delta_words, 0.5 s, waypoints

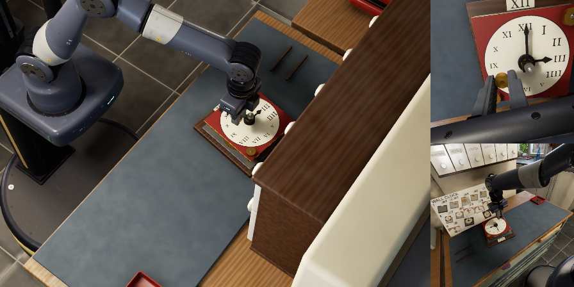R 77 1341 846, 0 100 0, 57 0 82, 18. Base. Camera 1478, 1 87 50, 100 -1 0

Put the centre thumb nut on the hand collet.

R right 34 down 12 away 29 tipaway 1 ccw 9 close 6 B500500500
